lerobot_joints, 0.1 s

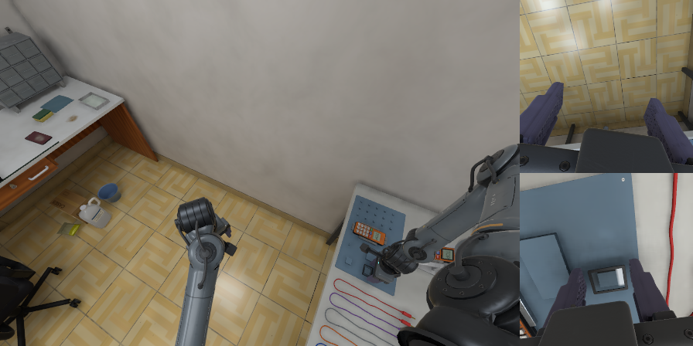R joints 18 85 -109 105 1 -21 -109, 42 -484 831, 0 0 -100, -34 94 0, 51. L joints 28 -13 -46 84 28 -115 21, 456 -81 1074, 0 0 -100, 0 -100 0, 94. Torso joints 608. Base. Camera 213 -49 1731, 43 -39 -82, -68 -74 0
{"right_j1.pos": 18.3, "right_j2.pos": 84.6, "right_j3.pos": -109.4, "right_j4.pos": 105.4, "right_j5.pos": 1.1, "right_j6.pos": -20.8, "right_j7.pos": -108.6, "right_grip.pos": 54, "left_j1.pos": 27.6, "left_j2.pos": -12.5, "left_j3.pos": -45.5, "left_j4.pos": 84.4, "left_j5.pos": 27.5, "left_j6.pos": -115.1, "left_j7.pos": 20.5, "left_grip.pos": 100, "t1.pos": 607.6, "forward.pos": 0.0, "left.pos": 0.0, "turn_left.pos": 0.0}

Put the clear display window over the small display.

{"right_j1.pos": 18.1, "right_j2.pos": 83.7, "right_j3.pos": -109.4, "right_j4.pos": 104.5, "right_j5.pos": 1.2, "right_j6.pos": -20.8, "right_j7.pos": -108.3, "right_grip.pos": 54, "left_j1.pos": 27.6, "left_j2.pos": -12.5, "left_j3.pos": -45.5, "left_j4.pos": 84.4, "left_j5.pos": 27.5, "left_j6.pos": -115.0, "left_j7.pos": 20.5, "left_grip.pos": 100, "t1.pos": 607.7, "forward.pos": 0.1, "left.pos": 0.2, "turn_left.pos": 0.0}
